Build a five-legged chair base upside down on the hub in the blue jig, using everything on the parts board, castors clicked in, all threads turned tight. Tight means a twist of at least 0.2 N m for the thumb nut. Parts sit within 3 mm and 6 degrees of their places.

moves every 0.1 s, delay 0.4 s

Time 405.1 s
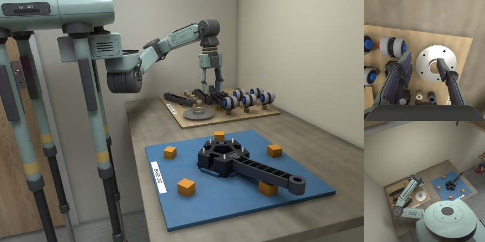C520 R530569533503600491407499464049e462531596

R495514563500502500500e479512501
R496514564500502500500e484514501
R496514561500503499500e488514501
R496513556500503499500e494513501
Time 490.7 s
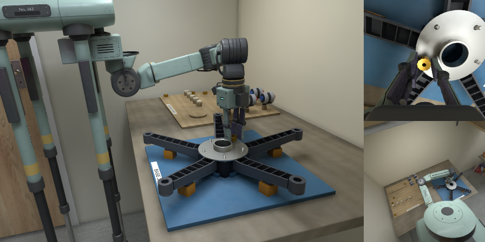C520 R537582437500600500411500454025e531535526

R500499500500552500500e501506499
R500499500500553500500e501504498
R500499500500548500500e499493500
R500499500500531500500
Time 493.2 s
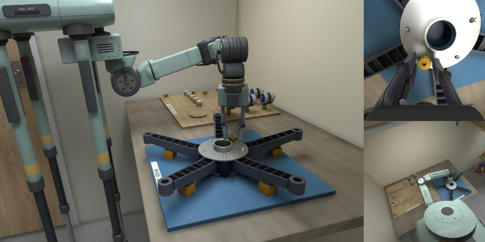C520 R537581437500600500400500509031e529528526

R500500500500450500500
R501501500500449500500
R500500500500449500500e500502501
R500500500500450500500
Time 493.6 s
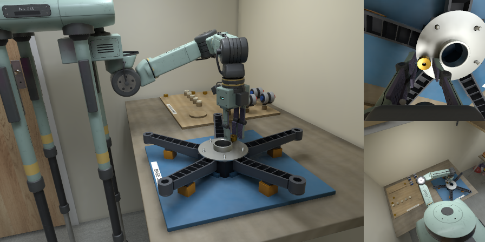C520 R537581437500600500423500436031e527521526

R500500500500449500500
R500499500500449500500e501502501
R500499500500449500500
R500501500500450500500
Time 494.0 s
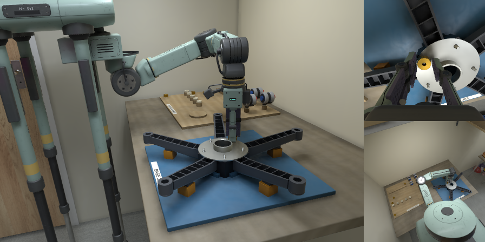C520 R537581437500600500489500401031e527522526

R500501500500449500500
R500500500500452500500
R500499500500470500500
hold
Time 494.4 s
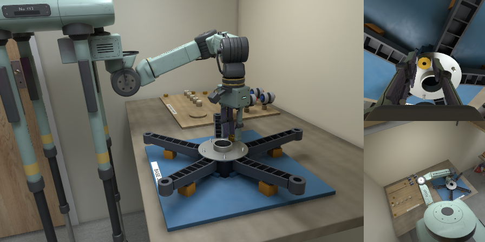C520 R537581437500600500562500422031e527521526

R500500500
R500501500500500500500e498496501
Re498496501
R500499500
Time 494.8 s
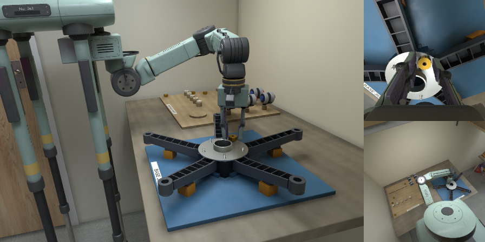C520 R537581437500600500597501474031e526518526

R500499500500501500490
R500500500500504500500
R500500500500510500500
R500500500500527500500
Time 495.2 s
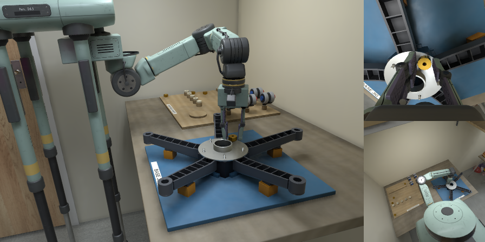C520 R537581437500600500597500475031e525517526

R500500500500544500500e505513501
R500500500500551500495
R500500500500553500500e505515501
R500500500500553500500
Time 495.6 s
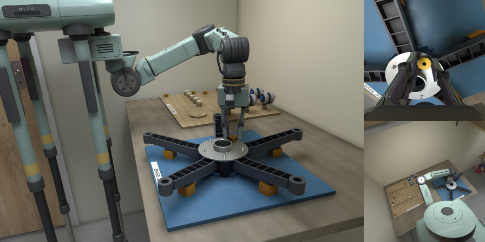C520 R537581437500600500595500468026e525517526

R500500500500553500500e504513500
R500500500500552500500
R500500500500553500500e503512501
R500500500500552500500
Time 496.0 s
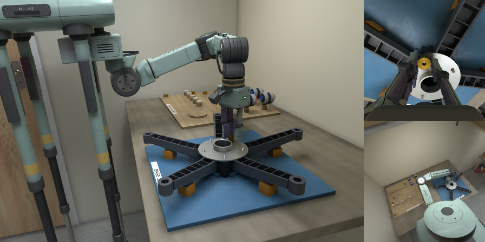C520 R537581437500600500549500413025e528524526

R500500500500553500500e503512499
R500500500500552500500
R500500500500552500500e502510498
R500500500500554500500
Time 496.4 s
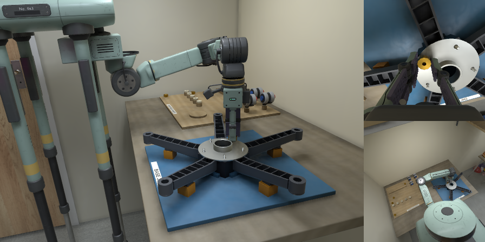C520 R537581437500600500472500404025e529529526

R500500500500553500500e502509498
R500500500500553500500e500498499
R500500500500552500500e498491502
R500500500500553500500
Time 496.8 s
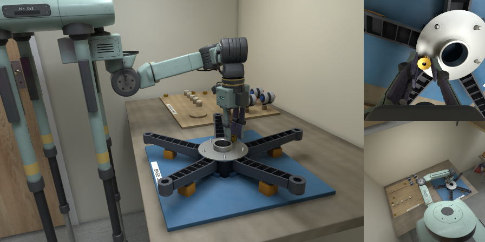C520 R537581437500600500411500454025e531535526

R500500500500553500500e502508497
R500500499500553500500e501503498
R500500499500548500500e498490501
R500500499500530500500
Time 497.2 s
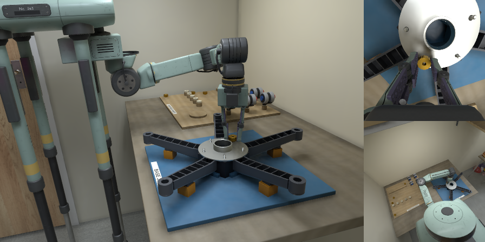C520 R537581437500600500405500531025e531535526

R500500500500511500500
hold
hold
R500500499500488500510
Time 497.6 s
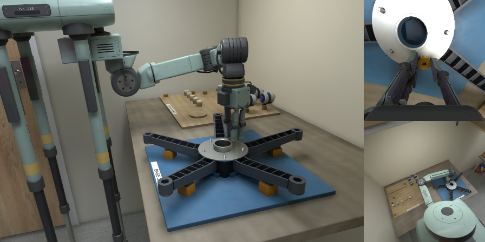C520 R537581437500600500455500589025e531535526

R500500499500475500506e499494499
R499500500500463500500
R500499501500453500500e497488502
R500499500500450500500
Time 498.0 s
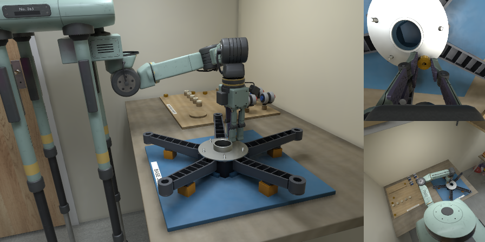C520 R537581437500600500464500593025e531535526

R500500500500449500500e497487501
R500500500500450500500
R500500501500449500500e496487501
R500500500500449500500
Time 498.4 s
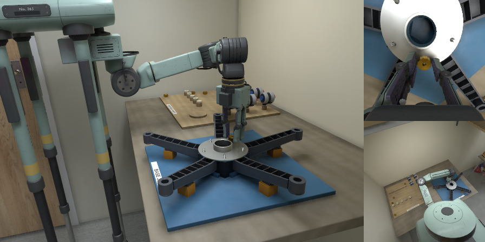C520 R537581437500600500421500562031e530531526

R501500500500449500500e495485501
R500500500499449500500
R500499500500449500500e500499501
R500500500500450501500
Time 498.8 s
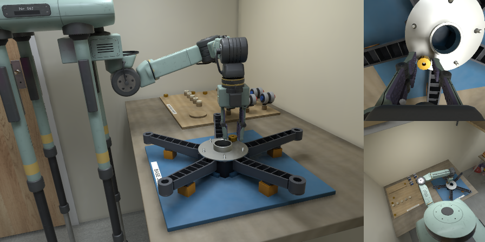C520 R536581437500600500401500489031e528526526

R500501500500450500500
R500500500500450500500e500501500
R500499500500449500500
R500500500500449500500e499498501
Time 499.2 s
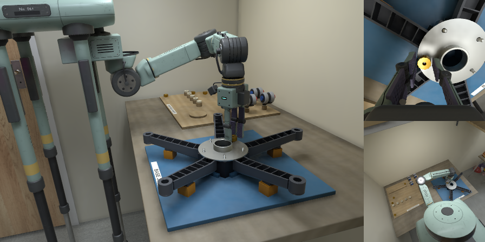C520 R537581437500600500437500422031e527522527

R500500500500449500500e502505500
R500500500500450500500
R500501500500450500500
R500500500500448500500e495487500
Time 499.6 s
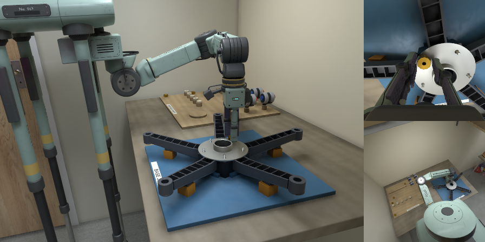C520 R537581437500600500509500400031e527521526

R500500500500452500500
R500499500500471500500
R500500500500490500500
hold
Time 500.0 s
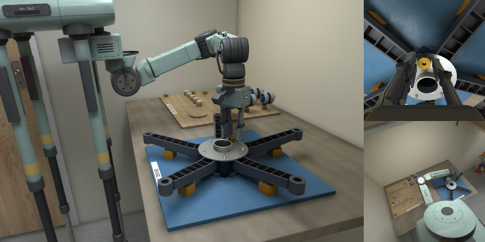C520 R537581437500600500576500435031e527521526

R500500500
R500500500500501500490
R500500500500504500500
R500500500500510500500e500500500
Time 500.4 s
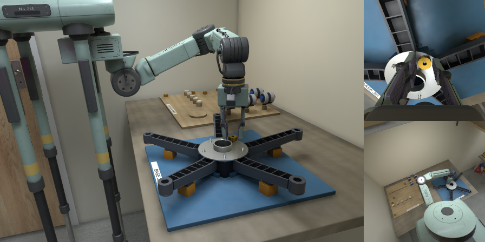C520 R537581437500600500597500475031e525517526

R500500500500527500500
R499500500500544500500e504511501
R499500500500551500500
R499500500500553500500
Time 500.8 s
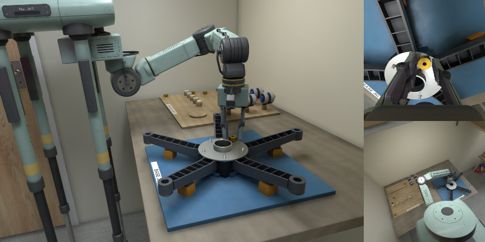C520 R537581437500600500596500473027e526518526

R499500500500554500500e505515500
R499500500500553500500
R500500500500553500500e504514499
R500500500500553501500
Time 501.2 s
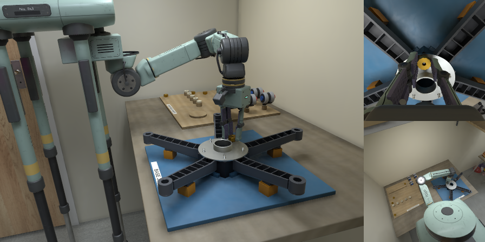C520 R537581437500600500567500425025e527522526

R500500500500552500500e503512499
R500499500500552500500
R500499500500552500500e502509499
R500499500500552500500
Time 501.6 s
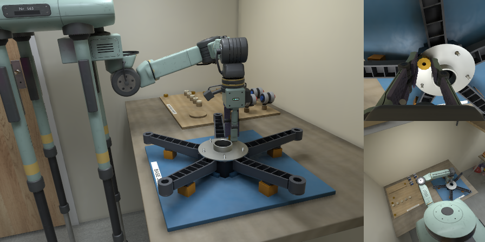C520 R537581437501600500491500400025e529528526

R500499500500553500500e502509499
R500499500500552500500
R500499500500552500500e500499499
R500499500500553500500e498491502
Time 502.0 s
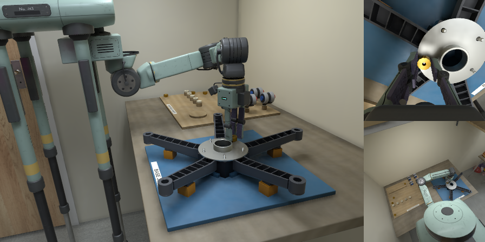C520 R537581437500600500422500437025e530534526

R500499500500553500500
R500499500500553500500e501505499
R500499500500553500500e500501501
R500499500500549500500e499493500
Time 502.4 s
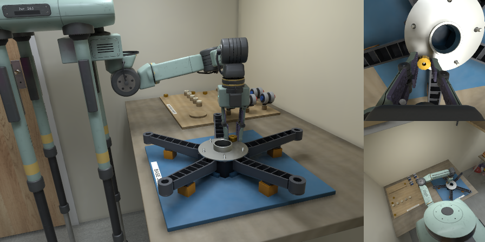C520 R537581437500600500401500511025e531536525

R500499500500529500500
R500499499500511500500e499495501
hold
hold
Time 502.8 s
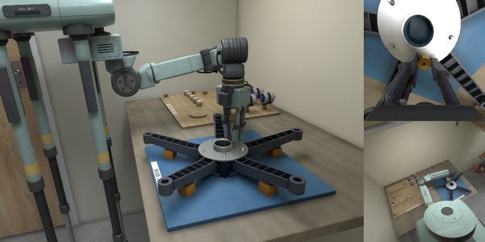C520 R537581437500600500441500580025e531536525

R500499500500488500510
R500499500500475500506
R500500500500463500500e498492501
R500500500500454500500
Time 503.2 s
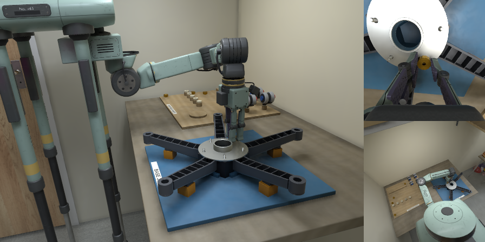C520 R537581437500600500464500593025e531534526

R500500500500450500500e497488502
R500500500500449500500
R500500500500449500500e496486502
R500500500500449500500
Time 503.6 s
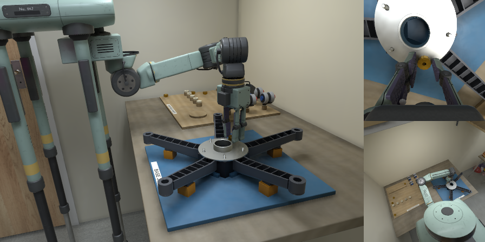C520 R537581437500600500434500575031e530532526

R500500500500450500500
R500500500500450500500e496487501
R500500500500449500500
R500499500500450500500e499498501
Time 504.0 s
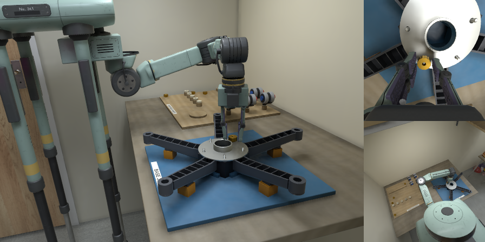C520 R537581437500600500400500508031e529527526

R500500500499449500500
R501501500500450500500
R500500500500449500500e501502500
R500499500500449500500
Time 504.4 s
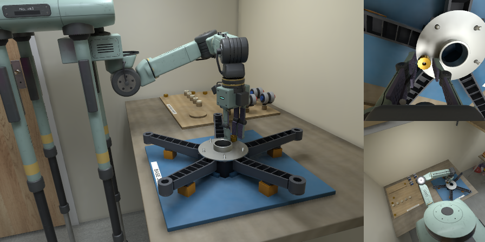C520 R537581437500600500423500437031e527521526

R500500501500448500500e499498502
R500500500500449500500e501504500
R500500500500449500500
R500500500500450500500
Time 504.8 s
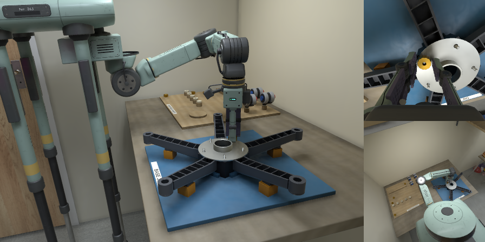C520 R537581436500600500489500401031e527522526

R500500500500449500500
R500500500500452500500e495485499
R500500500500470500500
hold
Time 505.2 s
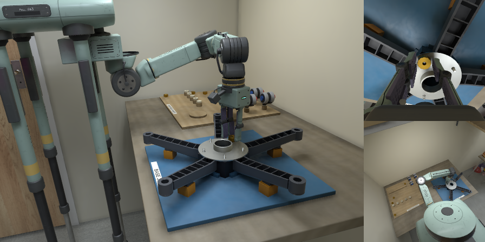C520 R537581437500600500562500421031e527522527

hold
hold
R500500500500500500500
R500500500500500500484
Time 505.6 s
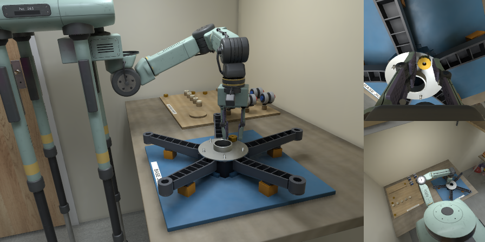C520 R537581437500600500597500474031e525516526

R500500500500504500500
R500500500500511500500
R499500500500526500500
R499500500500541500500e504511501
R499500500500548500500
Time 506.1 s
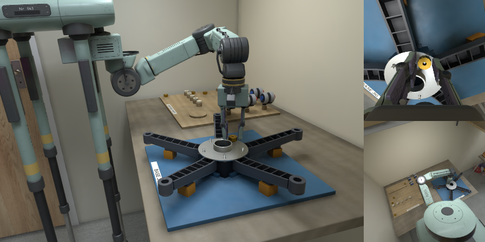C520 R537581437500600500597500474029e525517526

R499500500500550500500e505515500
R499500500500549500500
R499500500500550500500e504513499
R499500500500550501500
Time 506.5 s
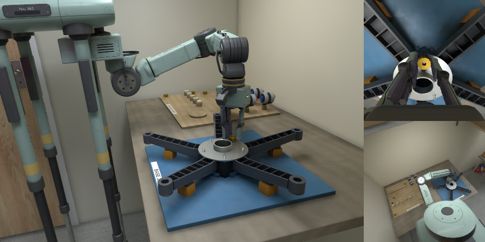C520 R537581437500600500575500433025e526520527

R499500500500550501500e503511499
R499500500500549500500
R500500500500550500500
R500500500500549500500e503511497
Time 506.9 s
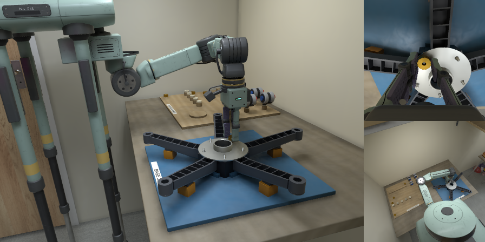C520 R537581437501600500508500400025e529526527

R500500500500549500500
R500500500500549500500e502508498
R500500500500549500500
R500499500500549500500
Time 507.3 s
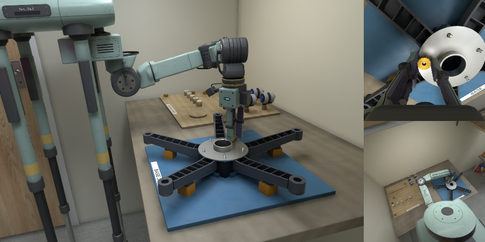C520 R537581437500600500437500422025e530532526

R500499500500550500500e499496501
R500499500500550500500e498489500
R500499500500550500500e499496500
R500499500500551500500
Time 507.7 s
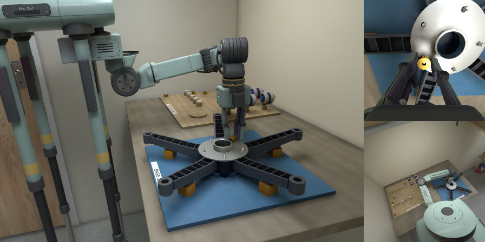C520 R537581437500600500401500486025e531536526

R499499500500548500500
R499500500500531500500
hold
hold
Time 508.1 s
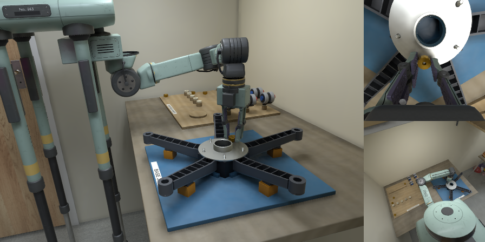C520 R537581437500600500418500557025e531535526

hold
R499500500500489500510e499494502
R499500500500476500506
R500500500500466500500
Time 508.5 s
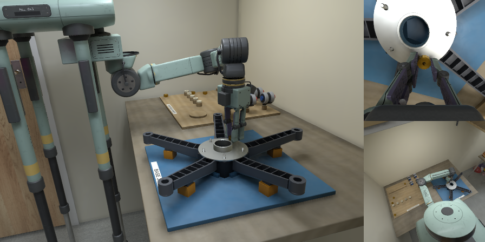C520 R537581437500600500443500582025e531538525

R500500500500460500500e498492503
R500500500500458500500
R500500500500458500500
R500500500500458500500e498491502
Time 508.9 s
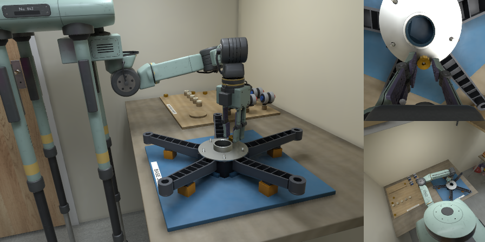C520 R536581437500600500425500567031e531537525

R500500500500461500500
R500499500500475500500
hold
hold
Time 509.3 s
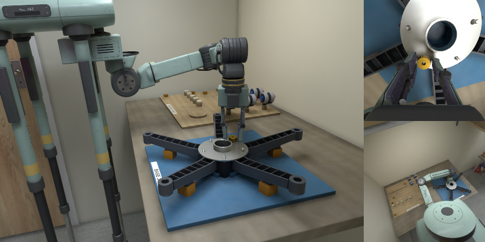C520 R537581437500600500400500508031e530534526

hold
hold
hold
R500501500
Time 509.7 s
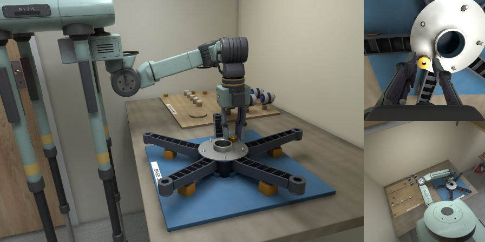C520 R537581437500600500402500479031e530531526

hold
R500501500
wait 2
R500500500500503500484
R500500500500510500500
R500500500500528500500e501504501
R500500500500546500500
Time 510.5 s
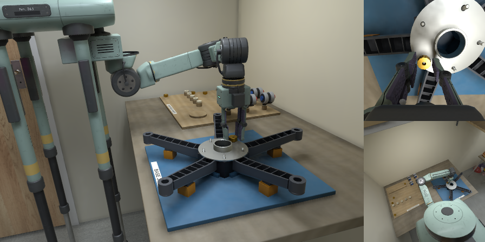C520 R537581437500600500402500479031e530531526

R500500501500552500500e502510499
R499500500500554500500
R500500500500555500500e502510498
R500500500500551501500e500500500
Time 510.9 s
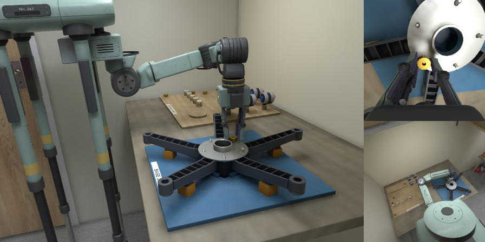C520 R537581436500600500400500500026e530532526

R499500500500531500500
R499500500500511499500
R499500500500503500500
hold
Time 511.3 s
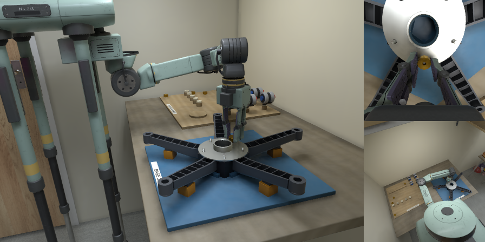C520 R537581437500600500431500572026e531537525

R499500500500501501510
R499500500500501500508
hold
hold
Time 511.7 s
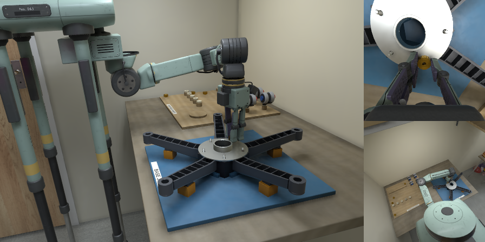C520 R537581437500600500453500588025e531536526

hold
R501496500
R501492501
R501486504e498490502
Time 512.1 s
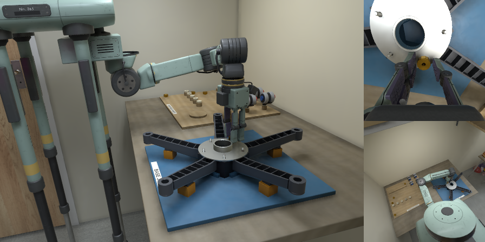C520 R536581437500600500454500589033e531536526

R502481509e494478508
R505480520e490475519
R509482533e489485529
R513487546500501501500e487496540
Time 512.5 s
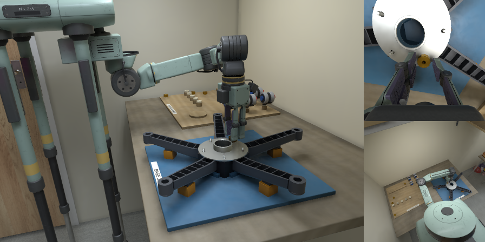C520 R537579437500600500454500589033e531536525

R515492555e483499547
R516494559e475491550
R516494562e472492549
R516495561501501500500e473501544
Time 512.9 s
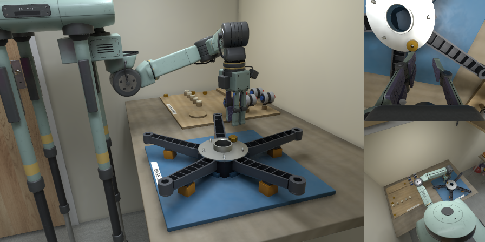C520 R540571448500600500454500589033e527528534

R516496560e473503539
R517497561501501500500e468493536
R517497562500501500500e467493533
R516498560e472502528
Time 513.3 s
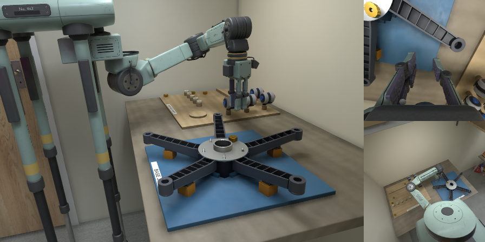C520 R546568475500600499455501589033e517525555

R517499561e474505525
R517500561501501500500e472494520
R516501561e474494517
R516501561e479502515
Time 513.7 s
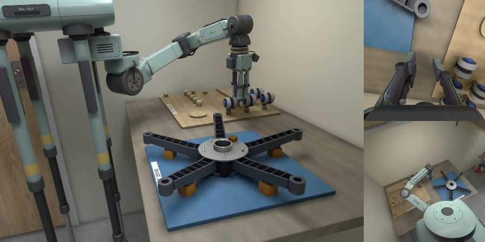C520 R553566502500600499456501590033e503525572

R516503561e485507512
R517504561501501500500e487508510
R517505560e491507507
R517506560501501499500e495506505
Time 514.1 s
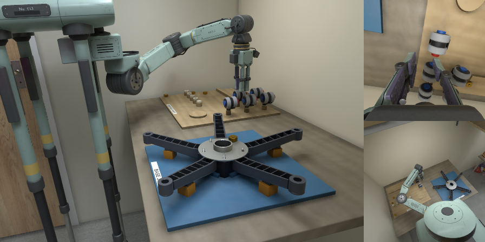C520 R561566529500600499457500590033e491525581

R516508558e497507504
R515515555e500510503
R514523549e503513502
R511530537501501500500e502516502
